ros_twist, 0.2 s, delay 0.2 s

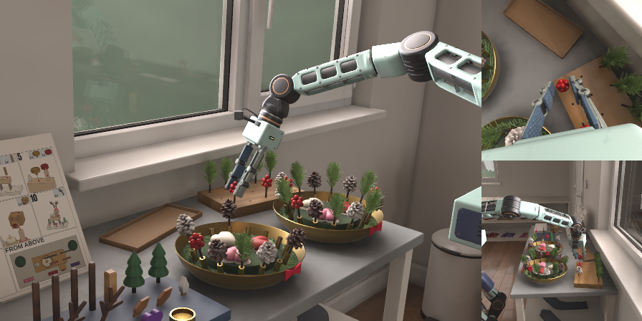R 715 56 80, 17 41 -90, 92 -38 0, 39. Base. Camera -306 1209 596, 63 -72 -28, -74 -67 6

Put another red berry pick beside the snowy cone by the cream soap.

twist: {linear: {x: -0.002, y: 0.000, z: 0.001}, angular: {x: 0.00, y: 0.00, z: 0.00}}
gripper: {position: 0.026}
cmd_vel: {linear: {x: 0.000, y: 0.000}, angular: {z: 0.00}}
